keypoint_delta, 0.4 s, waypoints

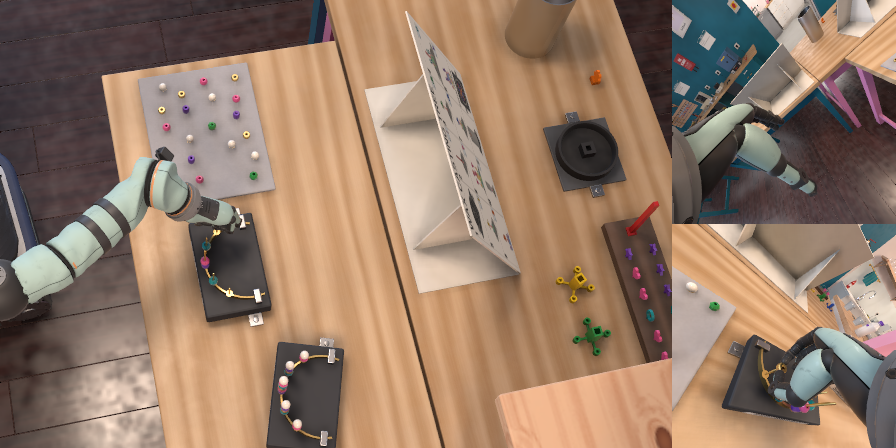R -35 1808 727, 0 100 0, 99 0 -12, 4, tips 14 27 90, 15 50 92, 5 37 59. L -310 1559 1345, 0 100 0, -94 0 -34, 81, tips 13 10 103, 18 -89 104, 3 -90 105. Base. Camera 1874, 9 92 38, 100 -9 0

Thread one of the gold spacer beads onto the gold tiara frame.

R501502501505500499496500500t500501500i500499499m500500500 L500500500500500500500500500 B500500500
